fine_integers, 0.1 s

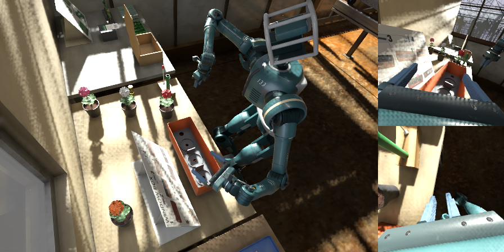R 369 -195 132, 15 -16 -98, -75 -67 0, 24. L 426 367 206, 64 -76 -7, -77 -64 2, 110. Base. Camera 579 788 1045, -11 -59 -80, -99 11 5
36894,-19492,13205,27715,-12438,3122,2437,42578,36729,20596,17723,-8019,16341,11000,0,0,0

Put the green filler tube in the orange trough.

37344,-19718,13257,27957,-11906,3450,4911,42569,36724,20530,17725,-8013,16337,11000,9,2,-2
